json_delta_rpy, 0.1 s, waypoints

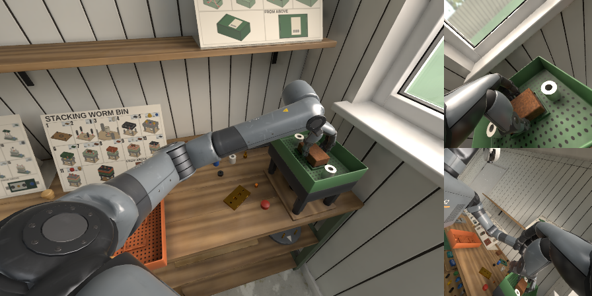R 360 -205 440, 11 57 -82, 14 80 58, 24, tips 16 26 124, 25 67 124, 6 67 125, -13 40 66. L 652 -4 210, 1 -2 -100, -71 70 -2, 46, tips 17 -14 124, 26 -76 124, 6 -76 124, -14 -43 56. Base. Head 30 42. Camera 123 42 614, 64 37 -67, 50 -87 0

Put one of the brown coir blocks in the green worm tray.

{"right": {"position": {"x": -0.1, "y": 0.0, "z": 0.1}, "rotation": {"roll": 0.1, "pitch": 0.5, "yaw": 0.1}, "grip": 0.26, "thumb": {"thumb_x": 0.1, "thumb_y": -0.7, "thumb_z": 0.0}, "index": {"index_x": 0.0, "index_y": 0.7, "index_z": 0.0}, "middle": {"middle_x": 0.0, "middle_y": -0.3, "middle_z": 0.1}, "ring": {"ring_x": 0.0, "ring_y": 0.0, "ring_z": 0.1}}, "left": {"position": {"x": 1.4, "y": 0.4, "z": -4.0}, "rotation": {"roll": 1.1, "pitch": 0.6, "yaw": 0.0}, "grip": 0.33, "thumb": {"thumb_x": 2.1, "thumb_y": -33.0, "thumb_z": -8.0}, "index": {"index_x": -1.0, "index_y": 16.6, "index_z": -3.7}, "middle": {"middle_x": 0.0, "middle_y": 16.2, "middle_z": -4.8}, "ring": {"ring_x": 0.1, "ring_y": -0.1, "ring_z": 0.0}}, "head": {"pan": -0.6, "tilt": 0.1}}
